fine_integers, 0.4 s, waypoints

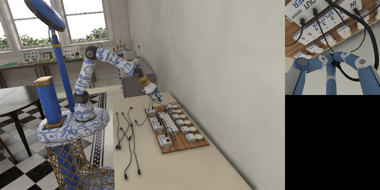R 612 -118 218, 54 -3 -84, 76 46 46, 5, tips 0 -8 144, 12 4 145, -11 3 145. Base. Camera 347 -1290 750, 12 92 -38, 98 -16 -9
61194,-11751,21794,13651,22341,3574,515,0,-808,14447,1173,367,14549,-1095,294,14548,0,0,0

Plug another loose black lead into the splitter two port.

66775,-8669,15498,17526,19314,6348,0,0,-681,14341,-524,151,13743,598,66,13645,12,1,-1
